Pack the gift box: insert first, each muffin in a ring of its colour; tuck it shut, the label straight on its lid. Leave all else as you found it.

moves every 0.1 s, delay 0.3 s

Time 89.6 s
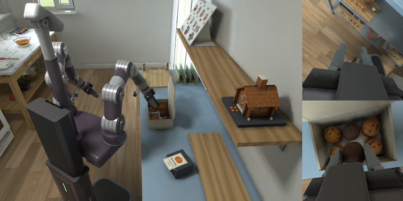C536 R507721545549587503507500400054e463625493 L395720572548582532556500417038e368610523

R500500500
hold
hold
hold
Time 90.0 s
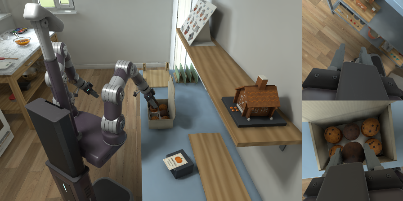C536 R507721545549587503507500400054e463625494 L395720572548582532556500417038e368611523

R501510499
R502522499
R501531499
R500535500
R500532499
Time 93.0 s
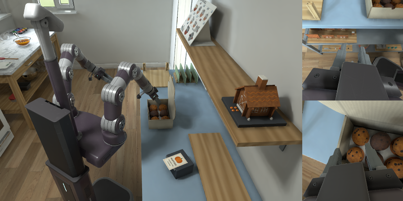C536 R510721562538582542552519417060e467626491 L421706602577563495488507401032e372624552

R492488508507483498500 L497507502498516506497
R492488506507484498497 L494508502498515507500
R493489503506483497500 L495505501499509504500
R495490500504483496500 L499501499500503501500
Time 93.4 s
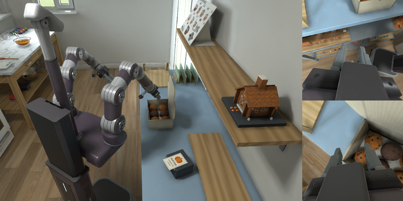C536 R507716568526577559572525435057e470624490 L422708604571566474462505408032e375633561

R497491495503483495500
R498492491502483494496
R499494489501483493500
R500496487501483493500e505501491 Le500500501
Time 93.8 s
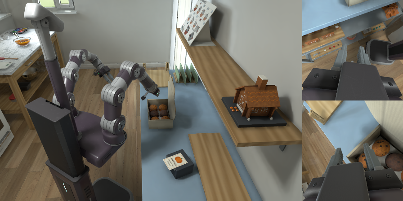C536 R504712570514570570587525457054e471623487 L420710605562569463448500414029e377639565

R500497485501483493500
R499497483500483493496 L500499499
R498498481500483494500
R498499480500483494500
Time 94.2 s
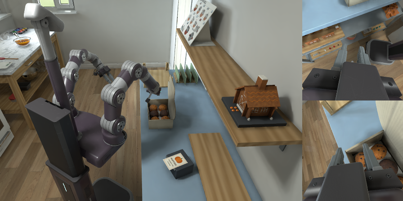C536 R504709566502568573597517482050e474622483 L420710605562569463449500414029e377638565

R497500479500483495500
R497500478500483495495
R497501475500483496500
R496501473500482496500
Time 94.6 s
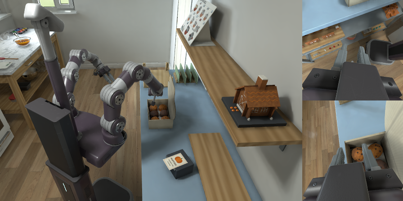C536 R503709559490568572599507507046e476621479 L420710605562569463449500414029e377638565

R496501471500482496500
R496502469499482497496
R496502468499482498500
R496502466500482498500
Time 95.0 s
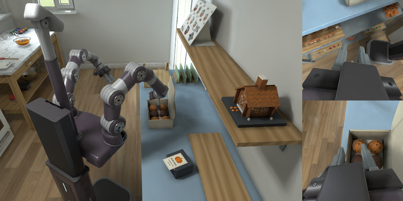C536 R502709548476569568594500533041e479621476 L420710605562569463449500414029e377638565

R496501464500482499500
R495501462499482500495
R495501461499482500500
R495500459500481501500
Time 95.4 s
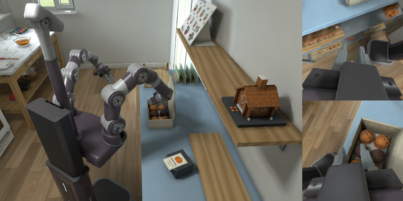C536 R500710535462571559582497557037e483620472 L421710605562569463449500414029e377638565

R495499457500481502500
R495498458499483503500
R496498473499490502500
R498499490499496501497
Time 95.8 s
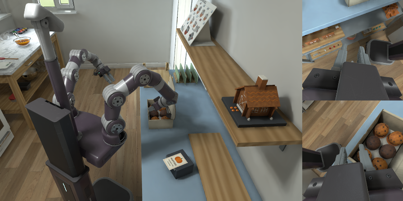C536 R498710518447571547564497577032e486621468 L421710605562569463449500414029e377638565

hold
hold
hold
hold
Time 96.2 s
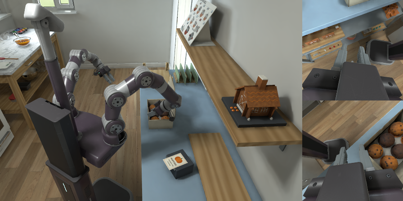C536 R497710506438569537551499586029e488621466 L421710605562569463449500414029e377638565

hold
hold
L499499499
R499499499 L498499498
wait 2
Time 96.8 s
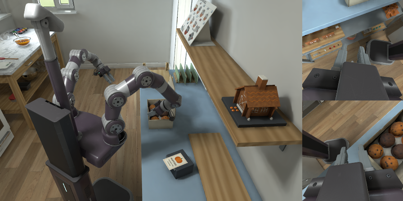C536 R497710506438570537551500586029e489621466 L421710605562569463449500414029e377638565

L500499499
hold
R499498499 L500497499
R499492499e500494500 L500491499e500494500
R500483499e499487500 L499483499e500487500
R500477499e498482499 L499477499e500482499
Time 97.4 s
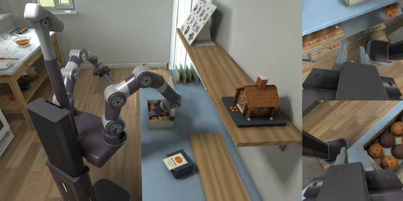C536 R497710506438570537551500586029e488621466 L420710605562569463449500414029e377638565

R499480499e499483500 L499480499e500484500
R499484499e501485501 L500483499e501485500
R500485499e502486501 L500485499e501486501
R500483499e501485500 L500483499e500485500
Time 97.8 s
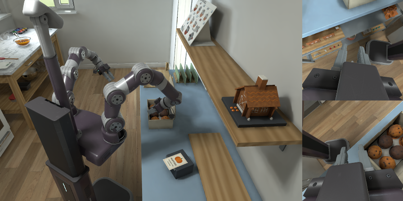C536 R497704506438570537551500586029e487616465 L420704605562569463449500414029e377633565

R499484499e500485500 L499483499e500485500
R499484499e501486500 L499484499e501485501
R500483499e501485501 L499483499e500485501
R500484499e502485501 L500483499e500485500
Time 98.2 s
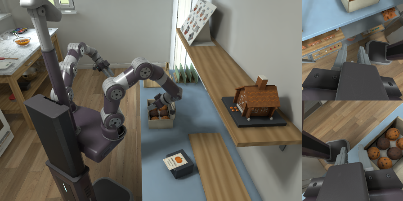C536 R497697506438569537551500586029e487609465 L420697605562569463449500414029e377626565

R499488499e503487501 L500488499e501488501
Re504492502 Le501492502
hold
hold
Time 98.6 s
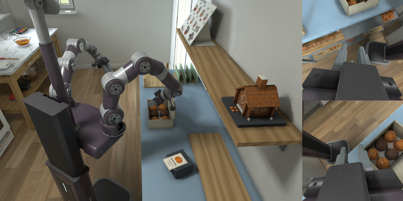C536 R497690506438570537551500586029e487602465 L420690605562569463449500414029e377619565

hold
L499498499
B500501499
B501504494
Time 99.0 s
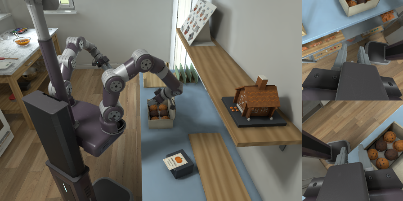C536 R497689506438569537551500586029e488600466 L420689605562569463449500414029e377617565

B504508484
B507514474
B509519464
B511524455
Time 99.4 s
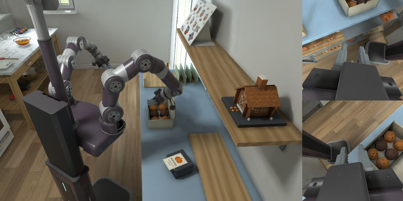C536 R497689506439569537552500585029e488600466 L421689605561569463448500415029e377617566

B513528446
B515532439
B517535433
B519538428
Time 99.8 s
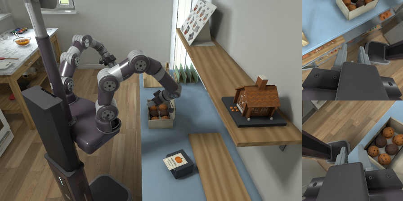C536 R496689503443569544561500579029e483600464 L433689610557569456438500422029e383617575

B520540424
B521541421
B521541419
B521542419
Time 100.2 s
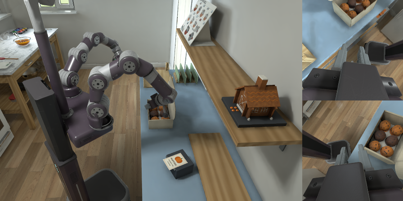C536 R494689497454569555576500564029e474600462 L454689615546569445423500436029e398617590

B521541421
B521540423
B519538427
B517536432
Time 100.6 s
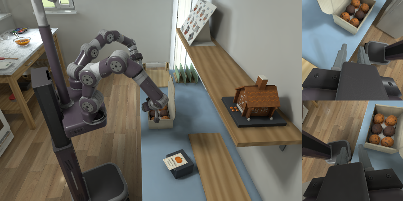C536 R490689492468569565590500544029e462600462 L480689616532569435410500456029e419617605

B516532438
B514528445
B512525452
B509520462
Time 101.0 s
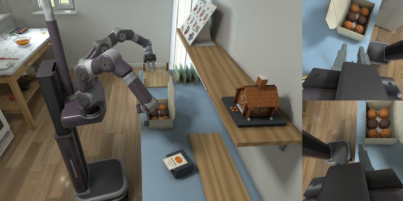C536 R485689488483570570597500524029e451600465 L502689611517569430403500477029e441617614

B507515471
B504510482
B502505491
hold
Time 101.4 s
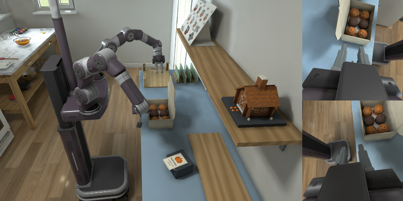C536 R482689486492570571599500511029e445600467 L515689606508569428401500490029e456617616

hold
hold
hold
hold
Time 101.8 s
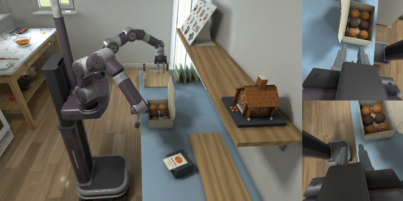C536 R481689485494570572600500508029e443600468 L517689604506569428400500492029e460617617

R520504505 L504504498
R541508510 L508508495
R552511512 L512510494
R552511512 L512510495
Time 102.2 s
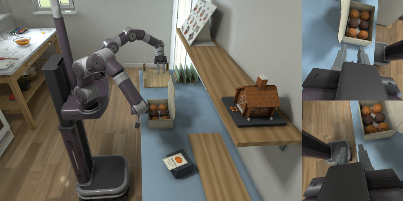C536 R482689485494570572600500508029e443600468 L518689604506569428400500492029e460617617

R550510512 L510509495500500500500
R549509512500501498500 L509509495
R549509512 L509509495500500500500
R550510512 L510509495
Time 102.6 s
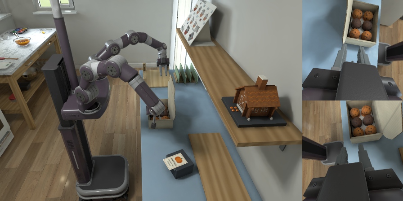C536 R504694490493570571600501509029e457608469 L523694602506569428400500492029e463622616

R551511512 L511509494
R548510511 L510509494
R529506507501501499500 L506505497
hold
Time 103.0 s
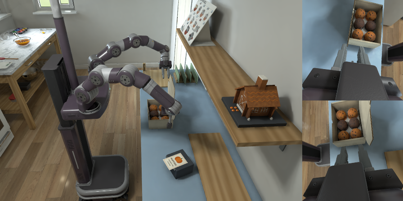C536 R526698495494570571600500509029e471621470 L528698600505569428400500493029e467628615

R499498500 L497498500
hold
hold
hold
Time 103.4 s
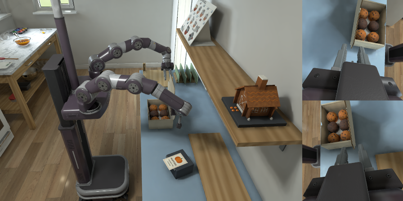C536 R537700498494569572600499509029e478633472 L530700599505569428400500493029e469632615

R500500500 L500500499
R500500500 L500499499
L499499500
hold
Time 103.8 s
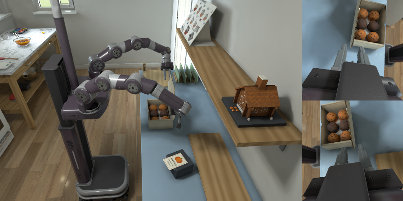C536 R537700497495569572600499508029e478633472 L530700599505569428400500492029e469632615

hold
hold
R497510511500501500496 L499510488500501500495
R496522522500501500487 L500521477500501500487
R496525525500501501500 L500524475500500500500
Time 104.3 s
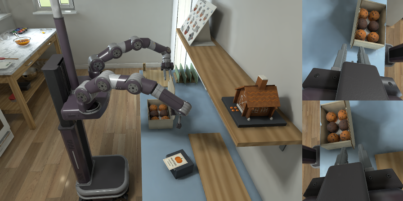C536 R537700497495569572600499508029e479633472 L530700599505569428400500492029e469632615

R497520522500501500484 L500520479500499500471
R497511513 L499511487
L498504494500500499500
hold
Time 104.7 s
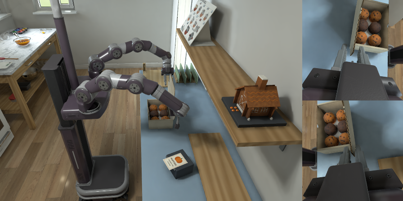C536 R536709506495569572600500507007e480635475 L531709590505569428400500493015e471635611

hold
R496508508500507501500 L498504494500493500500
R493508508500514501500 L494504494500485500500
R489508508499518501500 L491504493500482500500
